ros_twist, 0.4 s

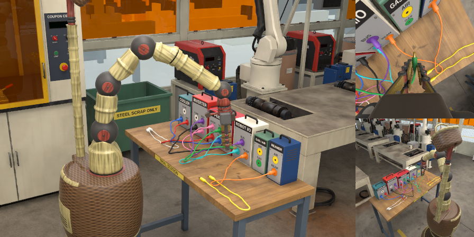R 561 -246 150, 10 -6 -99, -54 -84 0, 13. Base. Camera -619 -1742 958, 49 81 -34, 86 -51 1

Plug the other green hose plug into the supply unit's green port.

twist: {linear: {x: 0.049, y: -0.093, z: -0.059}, angular: {x: -0.03, y: -0.08, z: 0.69}}
gripper: {position: 0.000}
cmd_vel: {linear: {x: 0.000, y: 0.000}, angular: {z: 0.000}}
